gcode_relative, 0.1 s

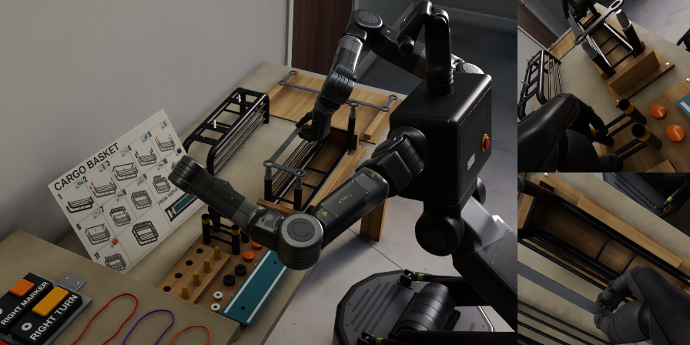R 434 59 186, 89 -6 -46, -46 -5 -89, 0, tips 15 44 123, 23 58 126, 6 57 125, -10 43 56, -21 39 53. L 442 437 114, 0 0 -100, -11 99 0, 16, tips 15 -25 125, 15 -68 126, 6 -44 74, -10 -40 66, -21 -39 60. Base. Camera -332 1403 1180, 45 -66 -60, -83 -56 0

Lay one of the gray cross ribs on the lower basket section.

T2 G91 G1 X0.0 Y0.0 Z0.0 A0.0 B0.0 C0.0 S15.8
